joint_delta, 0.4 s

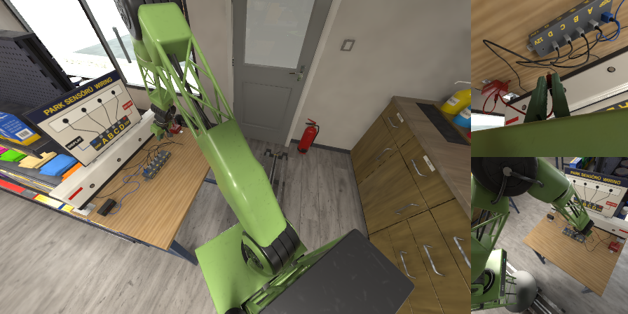R joints -9 40 113 68 19 -86, 847 195 1001, 27 34 -90, -54 83 15, 11. Torso joints 734. Base. Camera 7 155 1652, 56 -33 -76, -51 -86 0

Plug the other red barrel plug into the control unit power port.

R491532516794478145490
